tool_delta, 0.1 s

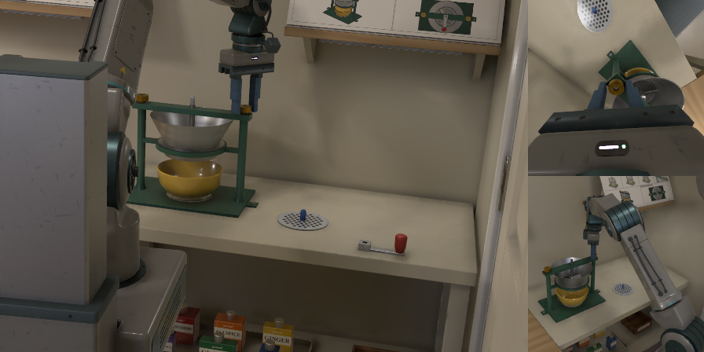R -14 432 1791, 0 100 0, -77 0 -64, 35. Camera 1468, 2 31 95, 100 -6 0

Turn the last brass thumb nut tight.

R500500500500500448500
